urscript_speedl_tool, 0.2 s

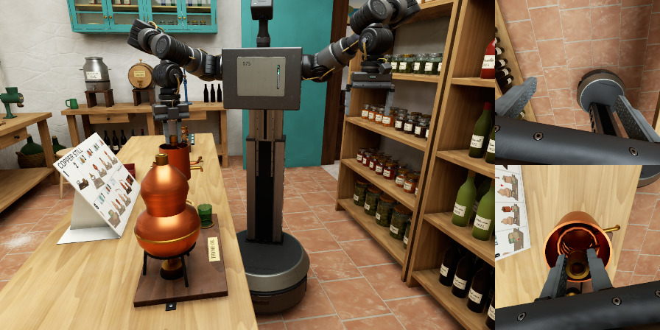R -253 251 995, 0 100 0, 90 0 44, 28. L 381 155 969, 0 100 0, -99 0 17, 110. Base. Camera 542, 0 33 95, 100 1 0

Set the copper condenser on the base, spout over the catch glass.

speedl(in_tool([-0.193, -0.069, 0.061, 0.00, 0.00, 0.54]), a=5) # right
rq_move(255) # right
speedl(in_tool([0.000, 0.000, 0.000, 0.00, 0.00, 0.00]), a=5) # left
rq_move(0) # left
set_base([0.000, 0.000, 0.00])
